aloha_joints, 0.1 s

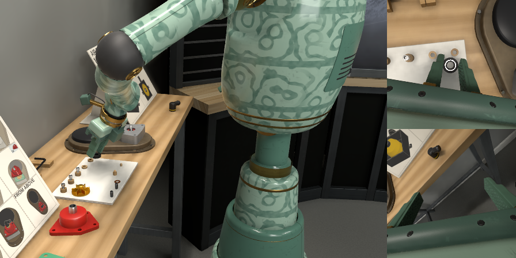R joints -27 64 -25 119 -16 -23 -75, 324 -306 954, 73 29 -62, 4 -92 -39, 110. L joints 36 62 -80 107 34 -59 -87, 396 327 910, 48 4 -88, 9 -100 0, 27. Torso joints 503. Base. Camera -426 1113 1422, 50 -79 -37, -84 -55 4
[0.635, 1.077, -1.404, 1.876, 0.602, -1.033, -1.515, 0.24, -0.466, 1.124, -0.437, 2.072, -0.274, -0.393, -1.307, 1.00, 0.503, 0.000, 0.000, 0.000]

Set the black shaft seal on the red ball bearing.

[0.691, 1.103, -1.386, 1.998, 0.707, -1.153, -1.521, 0.00, -0.464, 1.124, -0.438, 2.070, -0.273, -0.392, -1.307, 1.00, 0.503, 0.000, 0.000, 0.000]
